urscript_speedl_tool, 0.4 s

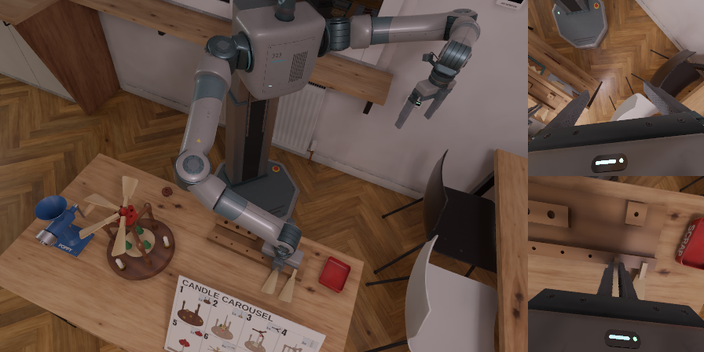R 161 1141 442, 2 100 4, 92 0 -39, 11. L 610 780 861, 0 100 0, 90 0 44, 128. Base. Camera 1185, 8 80 59, 100 -10 0

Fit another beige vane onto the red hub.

speedl(in_tool([0.003, -0.003, -0.087, 0.00, 0.00, 0.02]), a=5) # right
rq_move(239) # right
speedl(in_tool([0.000, 0.000, 0.000, 0.00, 0.00, 0.00]), a=5) # left
rq_move(0) # left
set_base([0.000, 0.000, 0.000])
